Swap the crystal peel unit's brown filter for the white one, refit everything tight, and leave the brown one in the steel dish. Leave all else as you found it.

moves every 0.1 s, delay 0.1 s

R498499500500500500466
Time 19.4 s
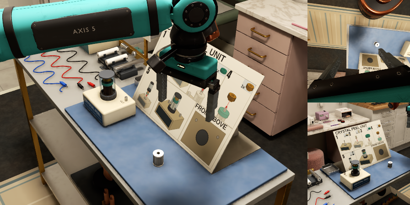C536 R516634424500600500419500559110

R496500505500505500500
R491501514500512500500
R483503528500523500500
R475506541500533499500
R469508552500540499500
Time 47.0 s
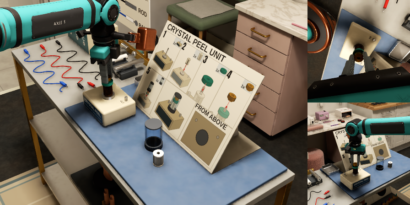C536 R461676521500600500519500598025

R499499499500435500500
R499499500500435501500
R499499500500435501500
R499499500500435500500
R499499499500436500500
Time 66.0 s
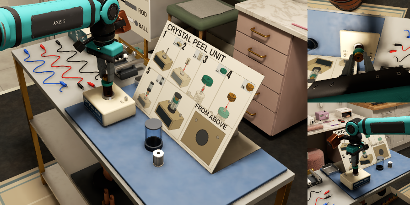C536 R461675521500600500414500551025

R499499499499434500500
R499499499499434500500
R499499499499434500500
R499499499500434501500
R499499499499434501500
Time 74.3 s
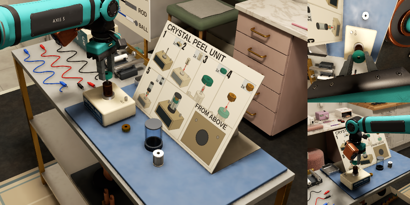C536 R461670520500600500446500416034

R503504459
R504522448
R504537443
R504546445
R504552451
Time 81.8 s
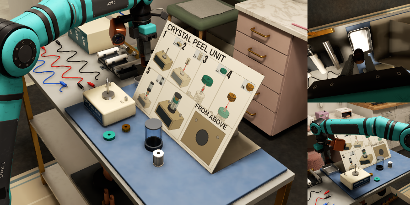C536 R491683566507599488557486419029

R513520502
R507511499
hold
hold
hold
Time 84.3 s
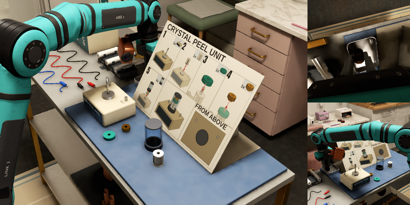C536 R496699566508599488556486419029

hold
hold
hold
R499492499
R499482499
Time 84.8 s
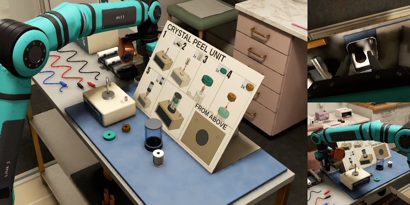C536 R496699566508599488556486419048

R493470497
R481461493
R468456485
R458455474
R456459462500500500503
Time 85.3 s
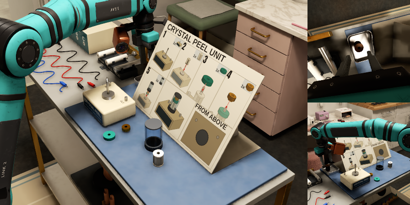C536 R489685564508599488556486418048

R457463453
R464468446501504501500
R470472440503511501500
R479476435505521501500
R487480431507531501500
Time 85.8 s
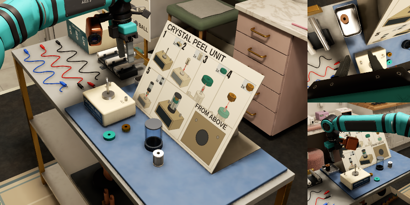C536 R473670542507599490550488414051

R496485429507538501500
R504490429506542501500
R512494430505543502500
R518497431505543502500
R523501431504543502500
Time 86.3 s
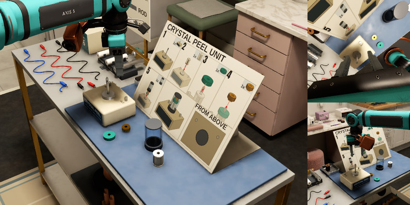C536 R473665514502600497500497400051

R526504432502542501500
R529508434501542500500
R532511436500542500500
R534516437499543500500
R535520439499543499500
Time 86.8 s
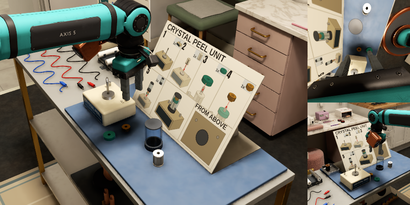C536 R486669483499600501434500425051

R533526443499543499500
R530531450499543499500
R525535460499542499500
R518536472499542499500
R510533483499538499500
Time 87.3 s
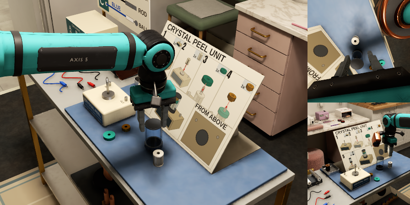C536 R500682461499600500402499481051

R505527492500532499500
R502518497500521499500
R500509499500511499500
hold
hold
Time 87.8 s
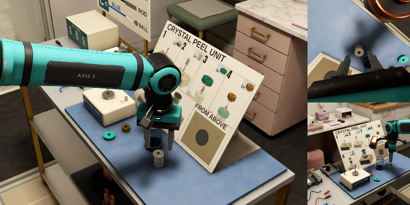C536 R502691457500600500402500518051

hold
hold
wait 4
R498505500
R498513500
R498523500
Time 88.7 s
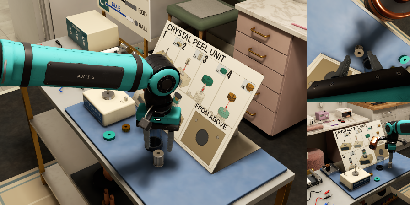C536 R502693457500600500402500518051

R499528500
R498525500
R499518500500500500500
hold
R499503500
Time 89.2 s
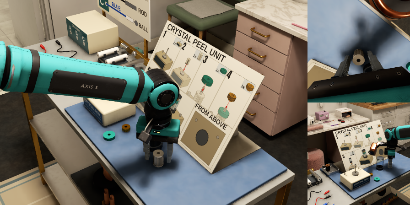C536 R501702458500600500402500518051

hold
R499499500500500500460
R499499500500500500460
R499499499500500500460
R499499499500500500472
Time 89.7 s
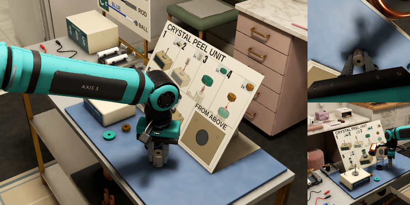C536 R501703458500600500402500518029

hold
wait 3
R497489500
R491479502
R475470506
R458467512
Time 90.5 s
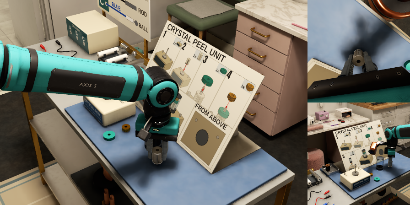C536 R499698458500600500402500518029

R446465520
R441465528
R442466536
R445467542
R451468549
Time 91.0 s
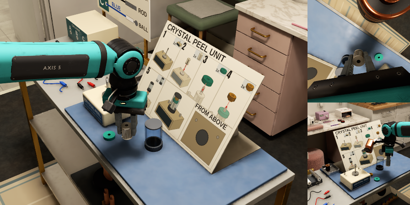C536 R475683471501600499402501518029

R457469555
R465471561
R473473566
R482476569
R489480570
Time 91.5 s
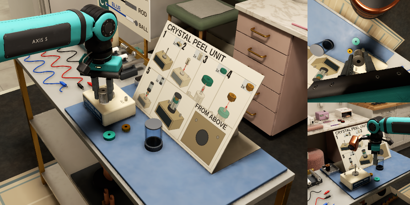C536 R461672494501600499402501518029

R497486565
R502492557
R505500542
R505505528
R503505514
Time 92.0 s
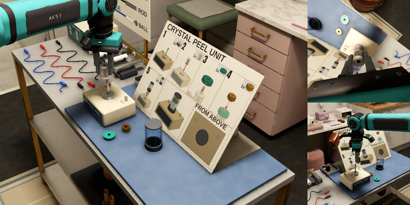C536 R460668519500600499402500518029

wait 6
R500499499
hold
hold
R500500499
R500502498
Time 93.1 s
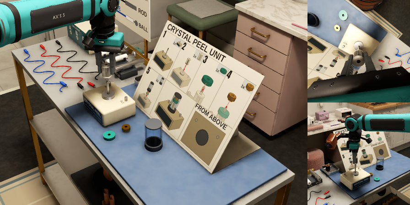C536 R461669521500600500402500518029

R500504498
R499505499
R499504499
R499503499
hold
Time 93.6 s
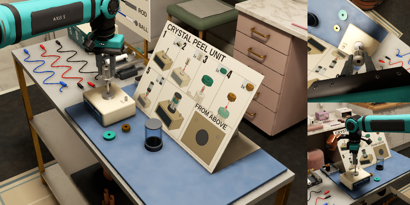C536 R461671521500600500402500518029

hold
hold
R500507499
R500517499
R500529499
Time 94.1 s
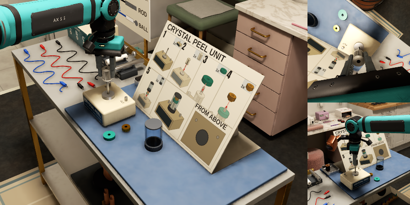C536 R461674521500600500402500518029

R499534500
R499531499
R499523499
R499512499
hold
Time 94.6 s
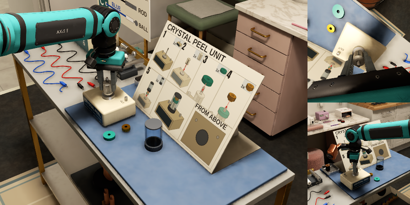C536 R461686521500600500402500518029

hold
R500500499500500500512
hold
hold
hold
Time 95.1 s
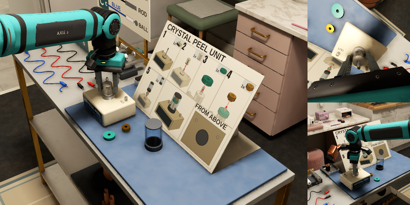C536 R461687521500600500402500518041

R499496500
R499482500500498500500
R500467498500496500500
R500460492501493500500
R501465483501491500500
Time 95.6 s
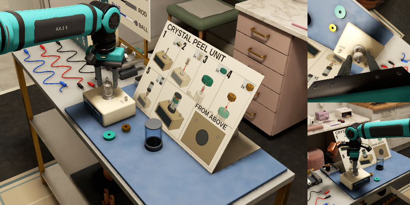C536 R461678520500600500401500514041

R502482469500490500500
R503500457500490500517
R503519448499490500500
R503531445500490500500
R503539448500489500500
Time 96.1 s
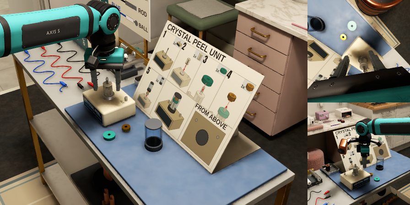C536 R463679503500600500400500499058

R503541454500489500500
R503539463499489500500
R502535472499490499500
R501527482499492499500
R499519490500493500500
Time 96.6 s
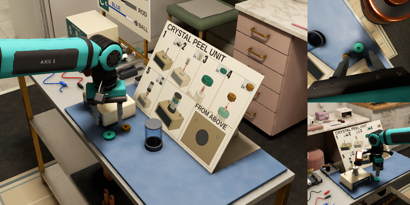C536 R464696487500600500401500483058

R499510496500496500500
hold
R500500499
hold
hold
R500507500
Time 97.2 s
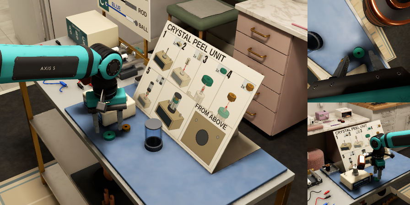C536 R464699486500600500402500479058

R500514500
R500519500
R499517499
R499511499
hold
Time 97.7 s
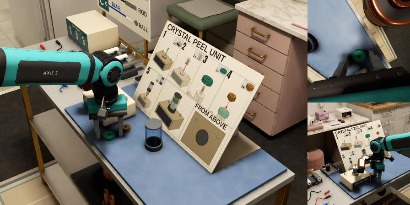C536 R464705486500600500402500479058

hold
R499499499500500500460
R499499499500500500460
R499499499500500500460
R500499500500500500490
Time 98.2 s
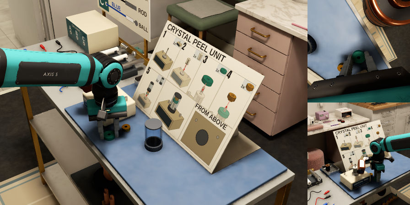C536 R464706486500600500402500479034

R500499500500500500490
R500499500500500500490
hold
hold
R499499499
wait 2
R500489500
R499477502
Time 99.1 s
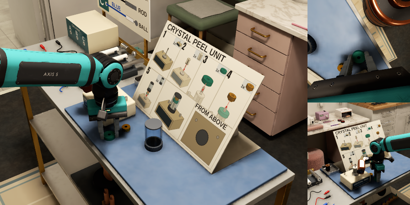C536 R464706486500600500402500479034

R499460509
R498448519
R497442532
R495442543
R495446551
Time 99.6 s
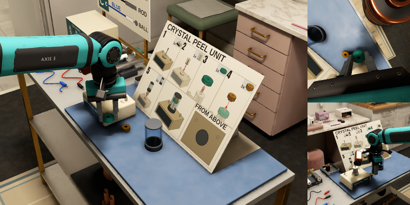C536 R464689492500600500402500479034

R495453555
R495464554
R495476549
R496491536
R497502522
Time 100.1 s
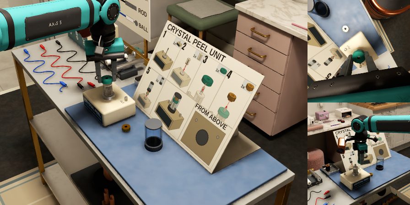C536 R461670516500600499402500479034

R498506510
hold
hold
hold
R500500499
R499502499
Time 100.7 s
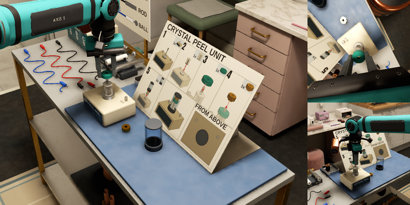C536 R461672521500600500402500479034

R499504500
R499505500
R500504500
R500502499
hold
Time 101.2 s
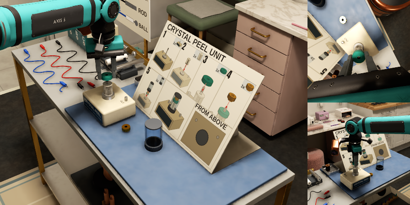C536 R461674521500600500402500479034

hold
hold
R499505499
R499510499
R499513499
R500511499
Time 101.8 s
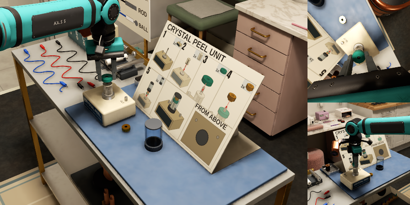C536 R461676521500600500402500479034

R500506499
hold
hold
R499500499500500500514
hold
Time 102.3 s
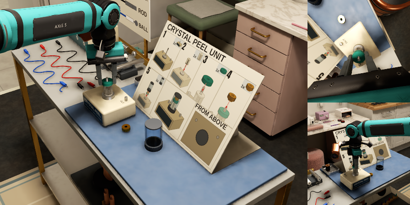C536 R461679521500600500402500479035

hold
hold
R500497500500499500500
R500490499500496500500
R501484497501491500500
R506484489501484500500
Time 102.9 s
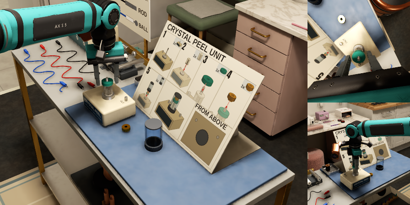C536 R461678521500600499403500477048

R512491478500479500500
R520507465500475500500
R525522456500474500500
R527534453500474500500
R526540455500475499500
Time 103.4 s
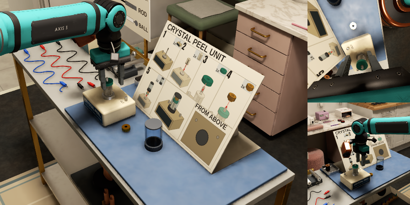C536 R468679508499600501416500446048

R521540463499475499500
R515536471499475499500
R509529482499479500500
R505521490500484500500
R502511496500491500500
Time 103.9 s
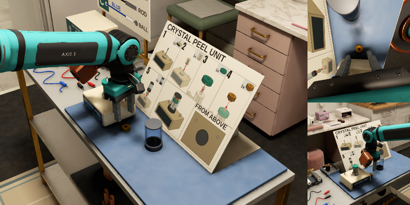C536 R476695495500600500441500419048

R500505498
hold
hold
hold
R499503500500500499500
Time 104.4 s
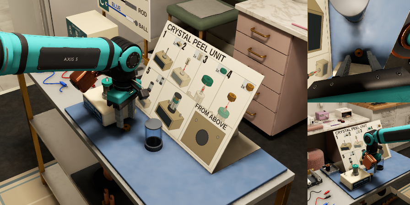C536 R477698495500600500445500416048

R498508500
R498514500
R499518500
R499517499
R499512499
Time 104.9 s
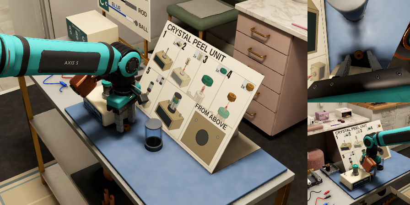C536 R476704495500600500445500416048

R499506499
hold
R500500500
R500499500500500500460
R499499500500500500460
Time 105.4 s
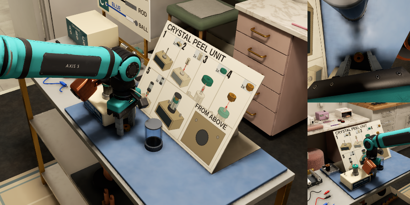C536 R476705495500600500445500416048

R499499500500500500460
R499499499500500500473
hold
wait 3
R499489500
R499476501500498500500
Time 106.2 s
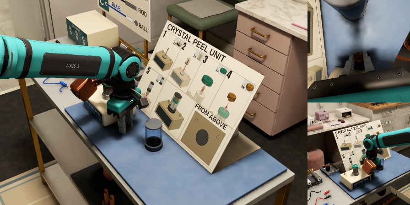C536 R476705495500600500445500416025

R497457504500492500500
R494443509500483500500
R488435518500470500500
R483434527500460500500
R477441538500454500500
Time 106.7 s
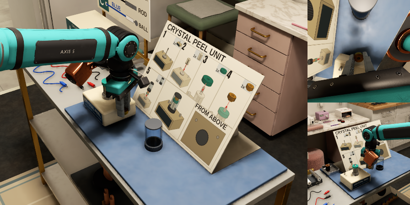C536 R474685499500600500467500405025

R473451545499452500500
R471468547499452500500
R473483543500453500500
R480499531500460501500
R488508519500469501500
